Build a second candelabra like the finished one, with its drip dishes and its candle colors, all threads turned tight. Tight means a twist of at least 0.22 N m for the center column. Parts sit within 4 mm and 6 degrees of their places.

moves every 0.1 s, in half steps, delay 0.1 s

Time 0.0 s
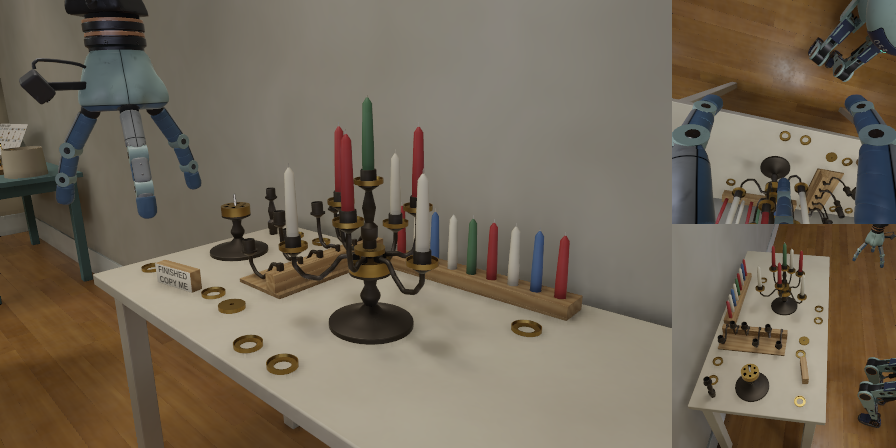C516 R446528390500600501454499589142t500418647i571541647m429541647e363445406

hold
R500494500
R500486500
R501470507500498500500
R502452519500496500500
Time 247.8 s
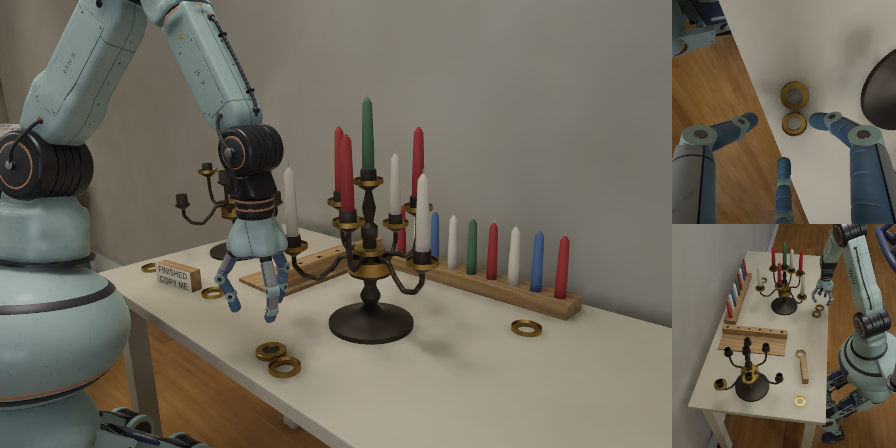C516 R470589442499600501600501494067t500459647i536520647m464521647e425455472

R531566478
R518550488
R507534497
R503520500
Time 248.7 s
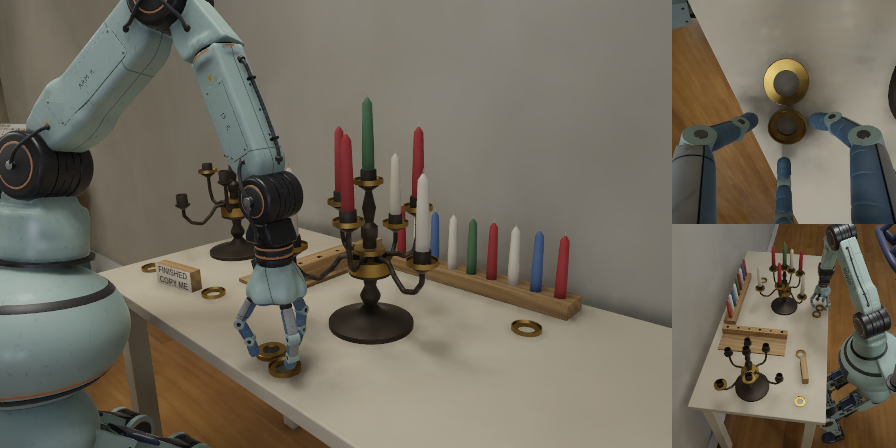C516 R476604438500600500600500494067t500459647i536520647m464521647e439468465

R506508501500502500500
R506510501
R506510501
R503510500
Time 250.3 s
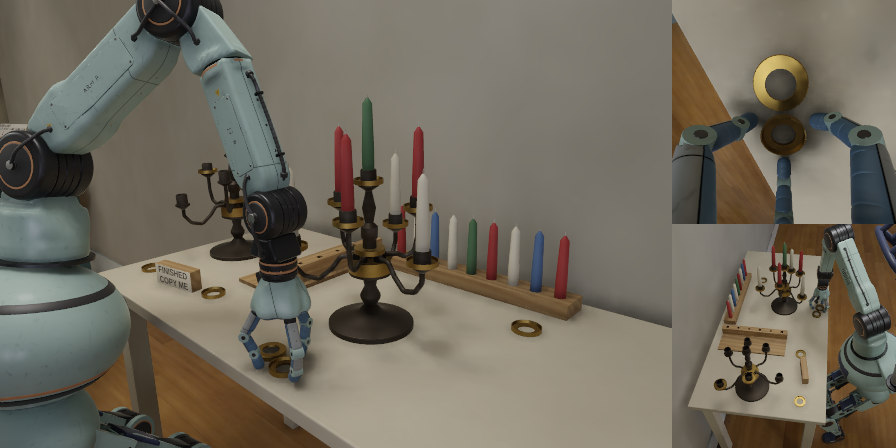C516 R478610438500600500600500493067t500459647i536521646m464521647e442472464

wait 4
R500502500
hold
R500502500500498500500
hold
R498502501500500500500
Rt500506500i496498501m504498500
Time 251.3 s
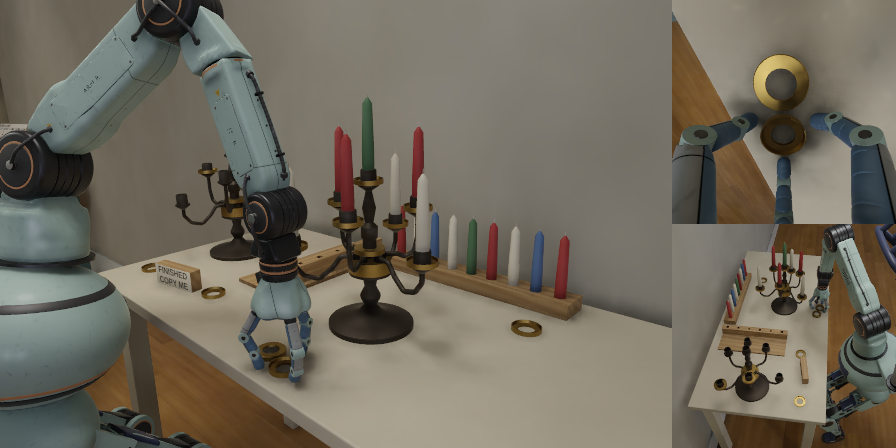C516 R478610438500600500600500494067t500459647i536521646m464521647e443472464

hold
Rt500506499i496497500
Rt500506500i496497500m504497500
Rt500506500i495497500m504497500
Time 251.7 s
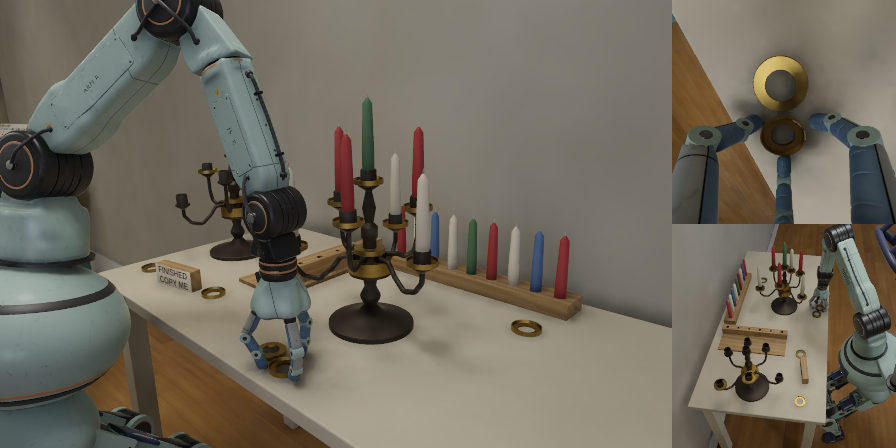C516 R478610438500600500600500494060t500464647i534521647m467519647e442472464

Ri496497500m504498500
Rt500500499i496497500m500500499
Ri496497500
Ri495497500
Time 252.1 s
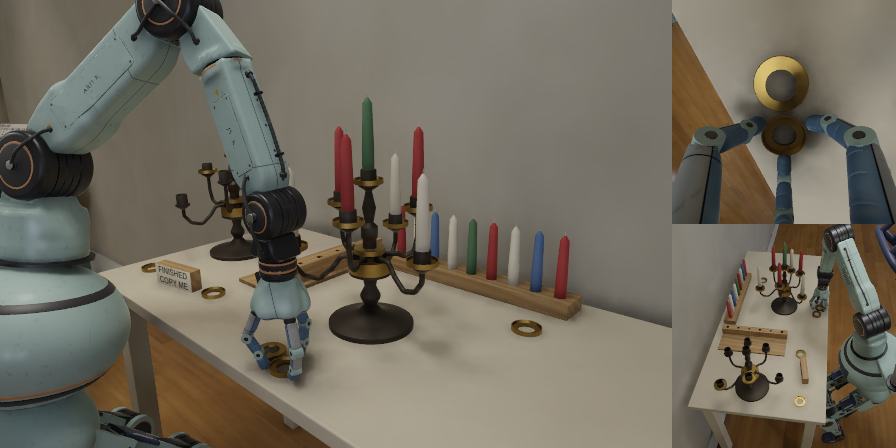C516 R478610438500600500600500494054t500467647i531518647m469518647e442472464

hold
Rt500499501i495497500m499500501
Ri495497500
Ri498499500
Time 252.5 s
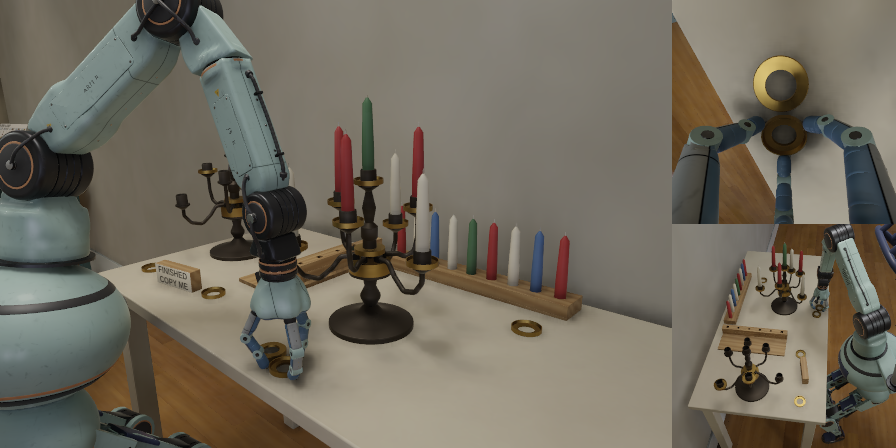C516 R478610438500600500600500494053t500466647i528516647m468518646e442472464

Rt500504499i496498499m504498499
Rt500507498i492495497m509495498
Rt500507498
Rt500507498i491495497m509494497
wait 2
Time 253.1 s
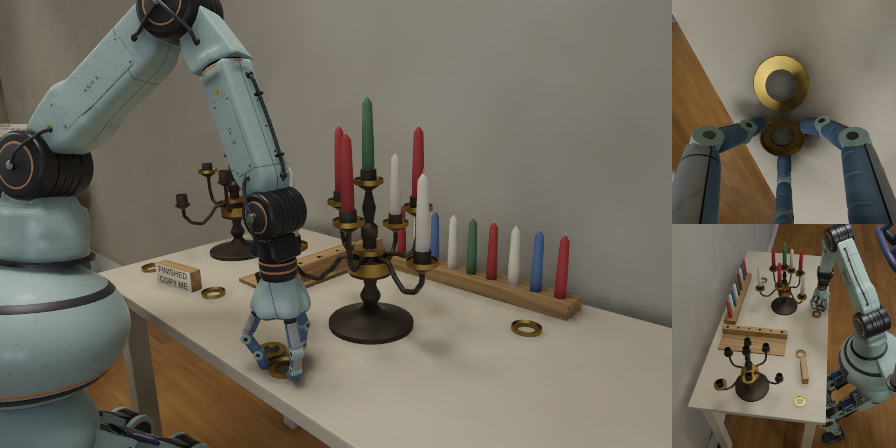C516 R478610438500600500600500494049t500468646i525515646m469518646e443472464

R500498500i492496498
R500494500
R502488499
R502484499
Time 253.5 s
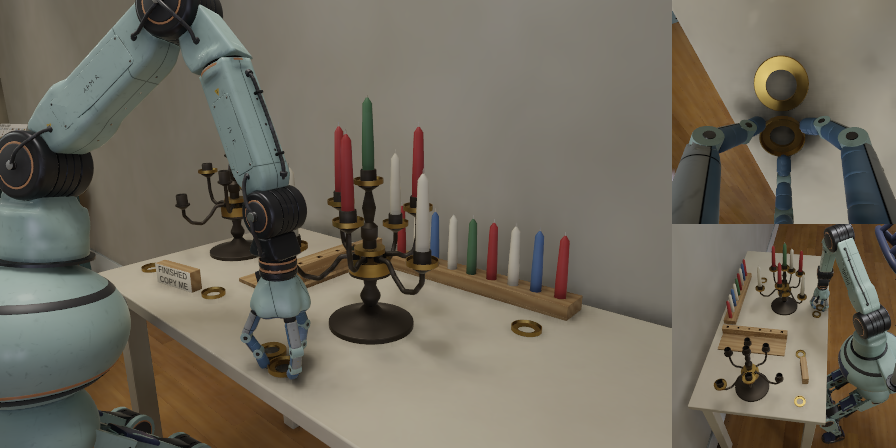C516 R478609438500600500600500494049t500468646i525515646m469518646e442472464

R500482500
R498484501
R500490500
R500496500501500502500
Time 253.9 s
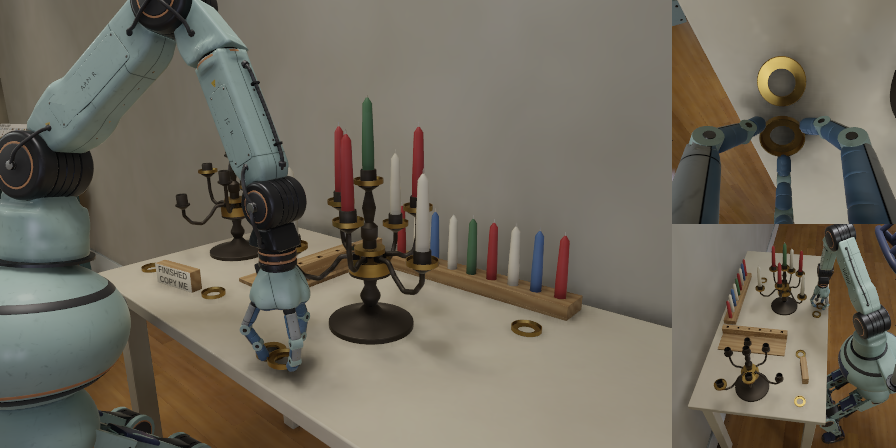C516 R478606438500600500600500494049t500468646i525515646m469518646e440469465

hold
hold
R500496500
R498490501
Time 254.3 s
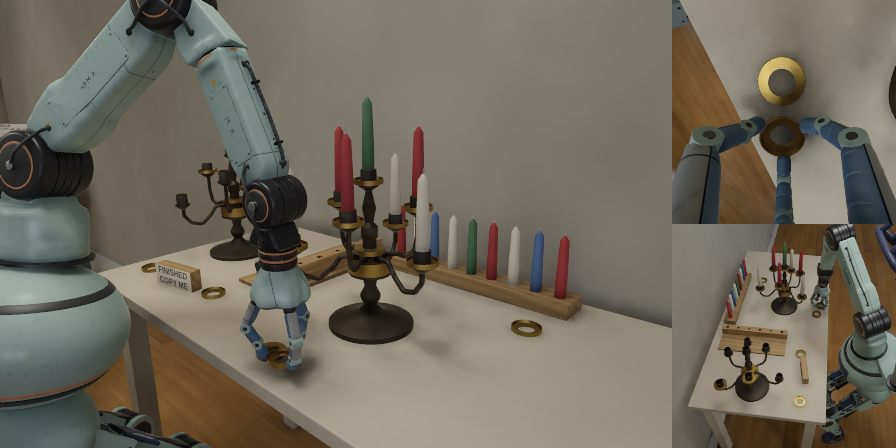C516 R478605438499600500600501494049t500468646i525515646m469518646e440469465

R491484505
R482482512
R468484521
R457486529
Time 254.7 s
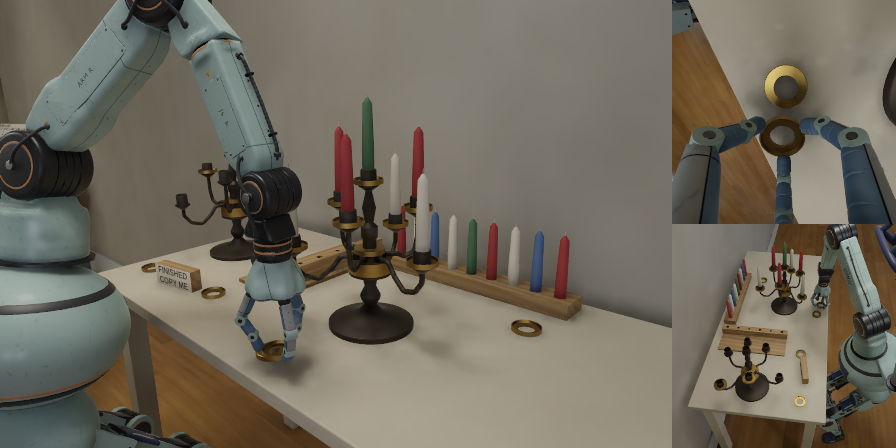C516 R475602440500600500600500494049t500468646i525515646m469518646e438467466

R448490534
R444494539
R448496544
R454496552
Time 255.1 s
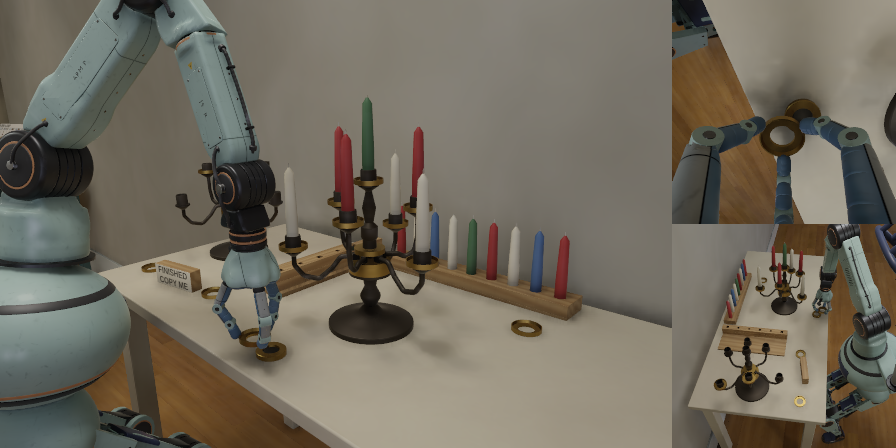C516 R462600449500600500600500494049t500468646i525515646m469518646e431460472

R464496557
R472496564500498500500
R480496567
R484496569
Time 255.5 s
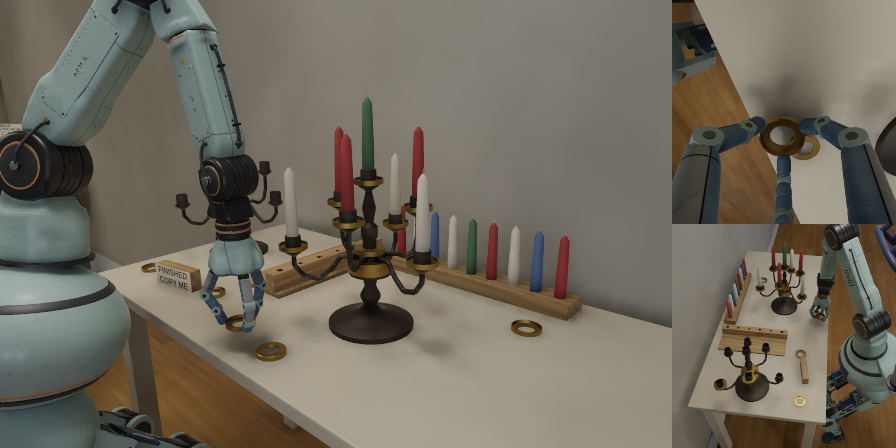C516 R456600463500600500600500495049t500468646i525515646m469518646e427457481

R485498571
R486496572
R486496572
R486496572
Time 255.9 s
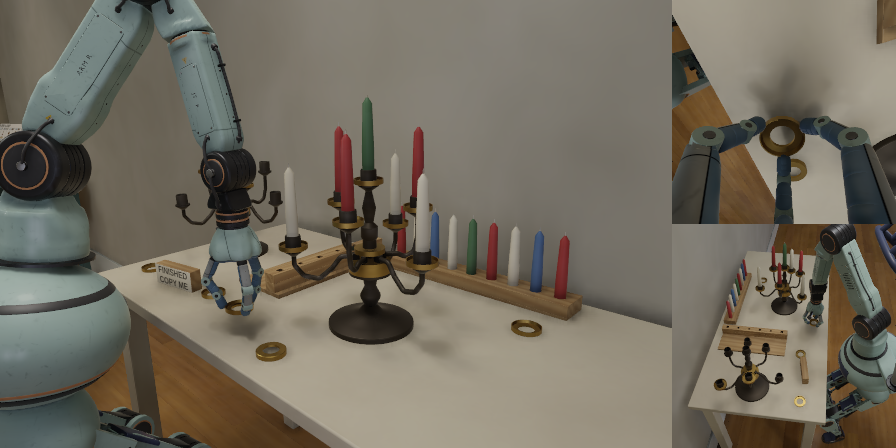C516 R453599479500600500600500494049t500468646i525515646m469518646e423455490

R485496571
R486494572
R486494572502498499500
R487498570
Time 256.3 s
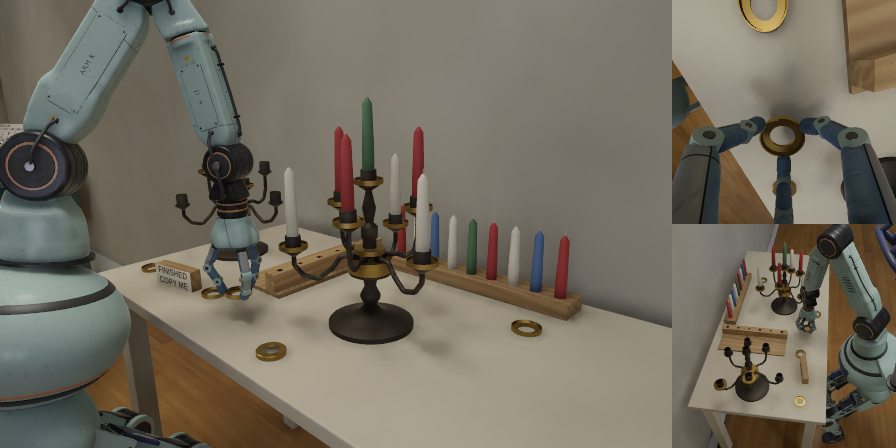C516 R449598495500600500600500495049t500468646i525515646m469518646e418454498

R486502562
R489508557
R492512542
R496516527
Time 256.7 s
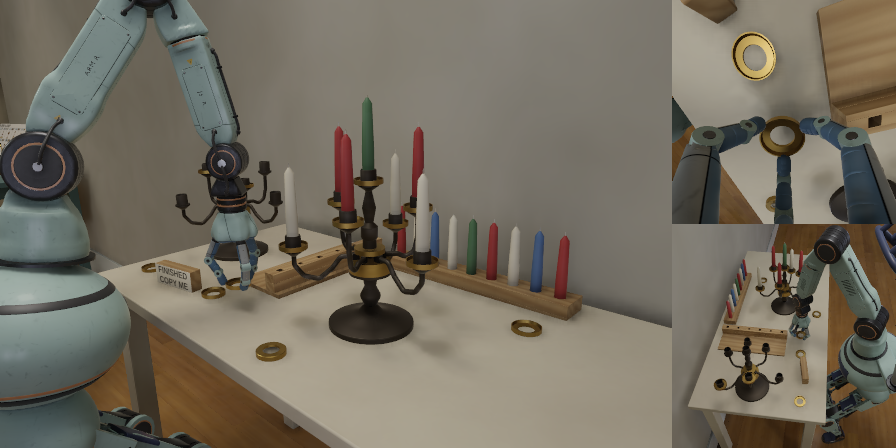C516 R447600507500600500600500495049t500468646i525515646m469518646e417456504

R497516512
R499514506
hold
hold
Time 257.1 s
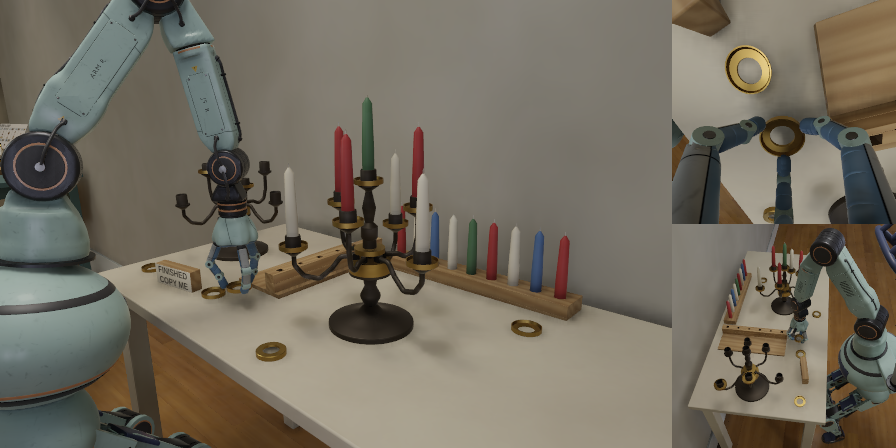C516 R446603509500600500600500495049t500468646i525515646m469518646e419458506

hold
R500494500
R501486502
R502476509
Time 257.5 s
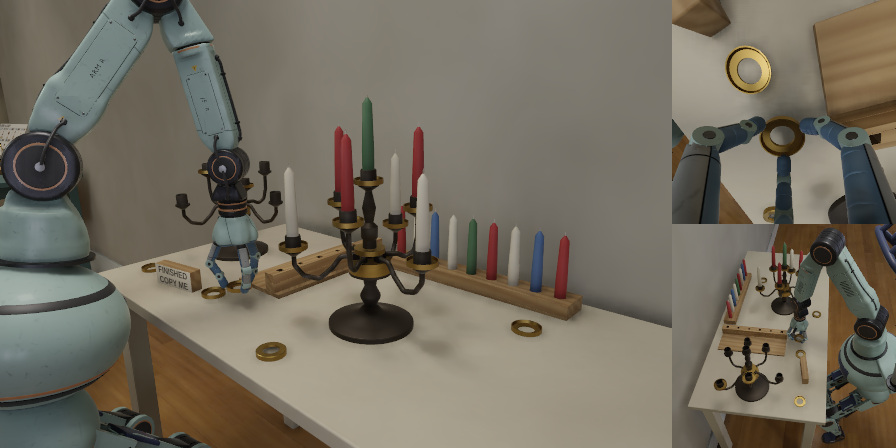C516 R446601509500600500600500495049t500468646i525515646m469518646e418457505

R507466518
R509458531
R514452543
R517448553501500502500
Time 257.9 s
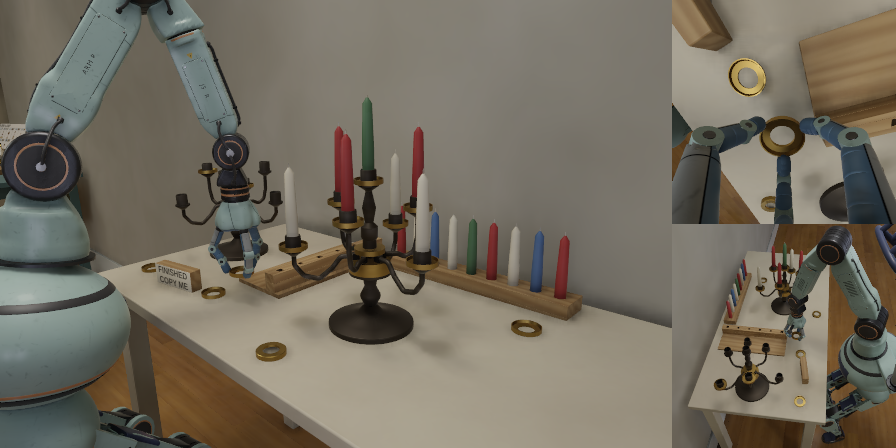C516 R448592515500600500600500495049t500468646i525515646m469518646e411452504

R518448557
R520450561
R520450561
R519452559
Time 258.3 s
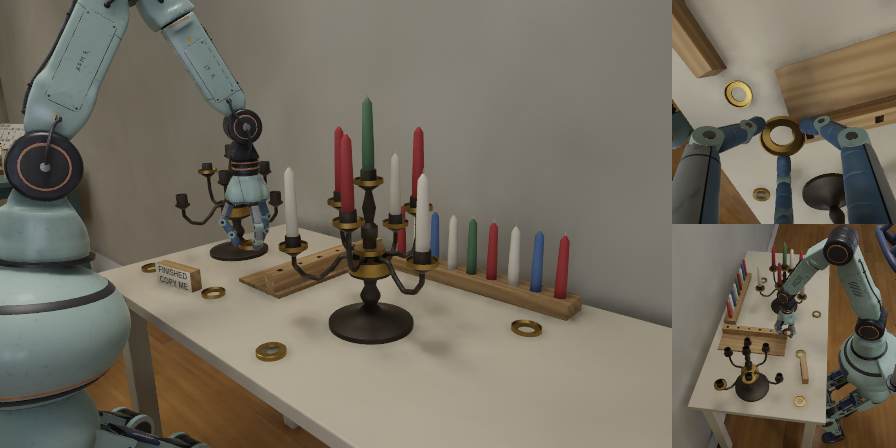C516 R452581528500600500600501495049t500468646i525515646m469518646e405450505

R519450559
R520450561
R519450562
R517452560501500502500
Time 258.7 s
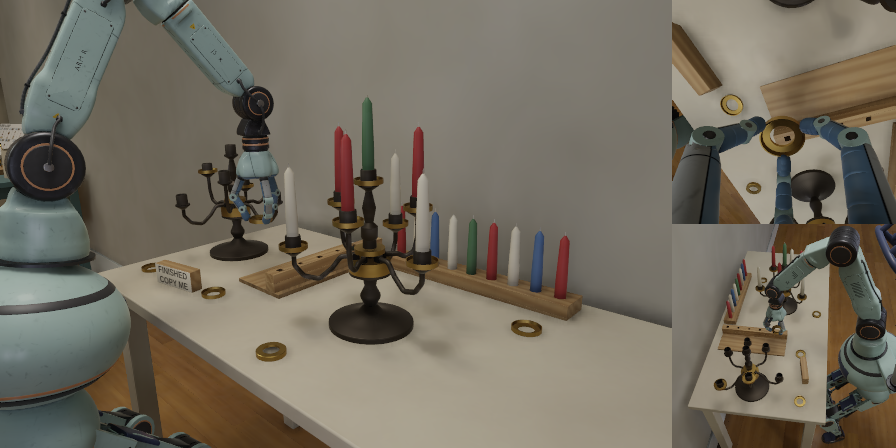C516 R456570541499600500600501495049t500468646i525515646m469518646e402449506

R517454560
R516462564
R511470568
R505476570
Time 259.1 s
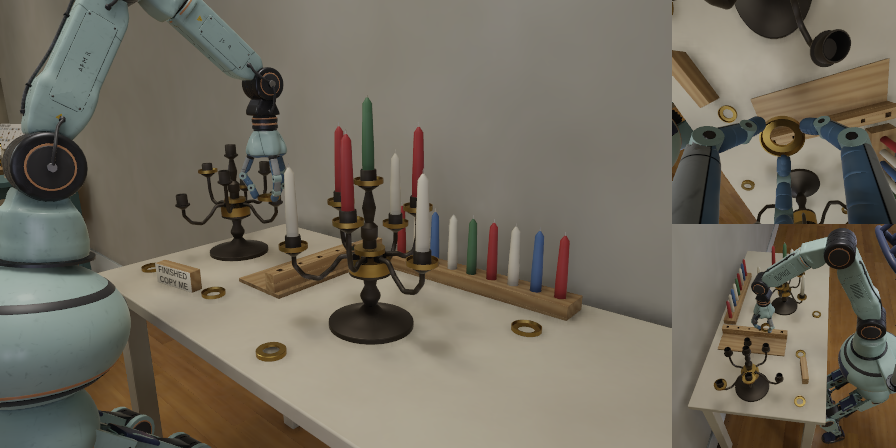C516 R459561555499600501600501495049t500468646i525515646m469518646e403451510

R499478572
R493478575
R487476574
R485472571503500500500
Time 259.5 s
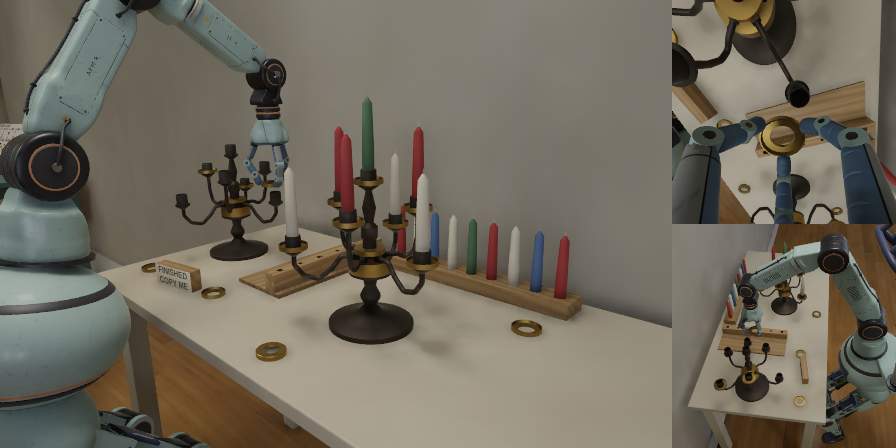C516 R458556571499600500600501495049t500468646i525515646m469518646e405454516

R483470572
R483468572
R482470571
R482468571501500502500
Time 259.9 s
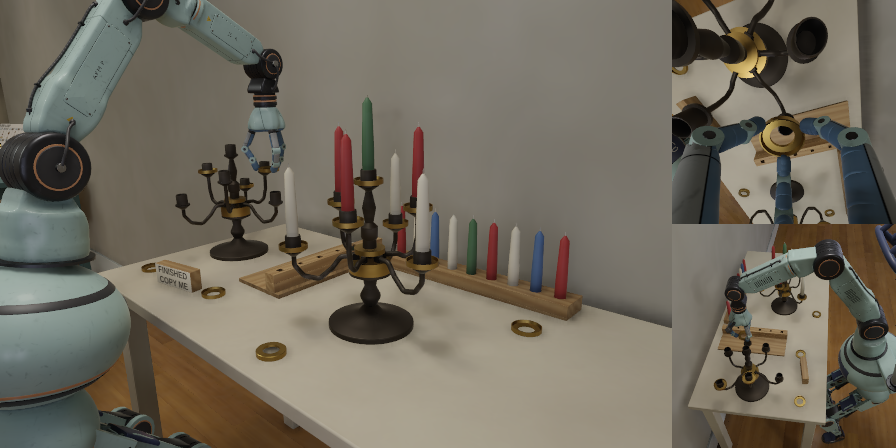C516 R454549587498600501600502496049t500468646i525515646m469518646e405458522

R482468571
R484472569
R484478564
R487488554
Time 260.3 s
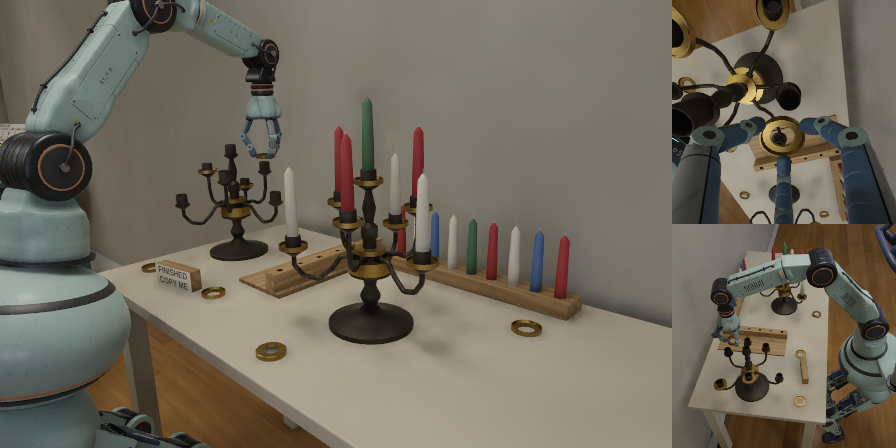C516 R451543600498600501600502496049t500468646i525515646m469518646e405462527

R490502539
R495512522
R499518511
R499516506
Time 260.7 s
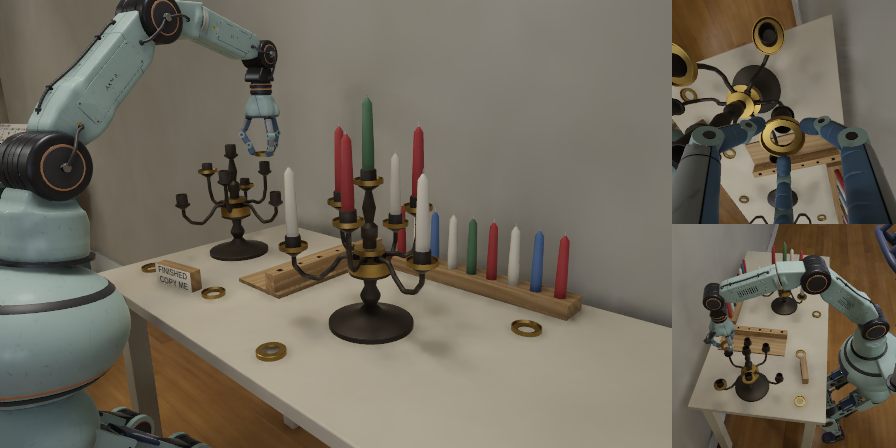C516 R449545607498600501600502496049t500468646i525515646m469518646e406467534

R498512501
hold
R500502500
hold
hold
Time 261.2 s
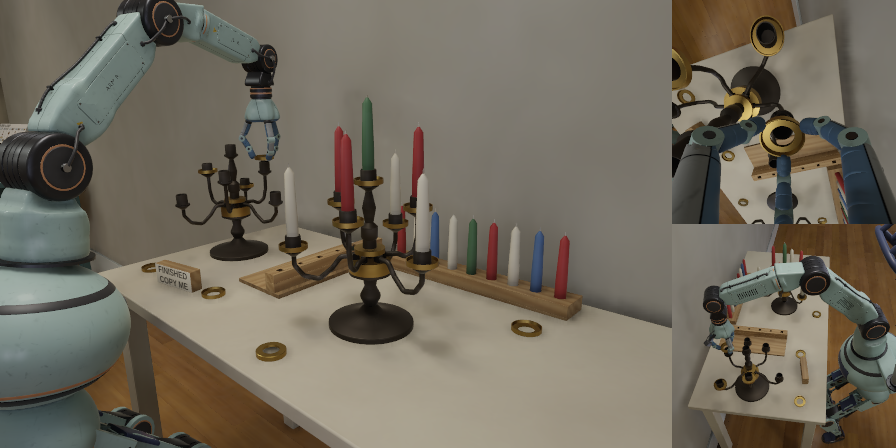C516 R449546608498600502600502496049t500468646i525515646m469518646e406467534

Ri492495497m508495498
R498504501497500500500
R498508501494500499500
R498508501496500498500
R500506500
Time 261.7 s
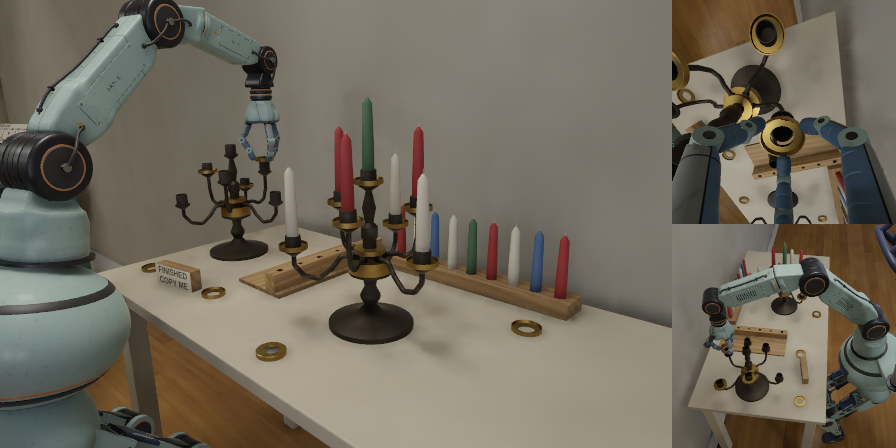C516 R449548608498600499600502496049t500468646i525514646m469518646e406469535

R500506500
R500508500
R500510500
R499512498
